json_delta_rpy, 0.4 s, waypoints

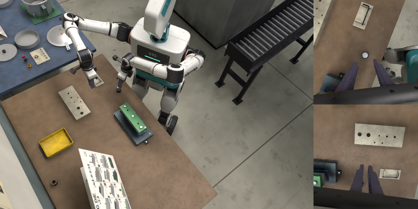R 401 -280 181, 1 0 -100, -57 -83 -1, 14. L 266 -152 114, 0 -22 -98, -100 1 0, 49. Base. Camera 1100 339 1453, -50 -14 -86, -39 92 7

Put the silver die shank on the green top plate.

{"right": {"position": {"x": -0.1, "y": 0.3, "z": 0.0}, "rotation": {"roll": -0.1, "pitch": 0.0, "yaw": -0.1}}, "left": {"position": {"x": 0.2, "y": -25.3, "z": -34.3}, "rotation": {"roll": -1.7, "pitch": -0.3, "yaw": -0.1}}}
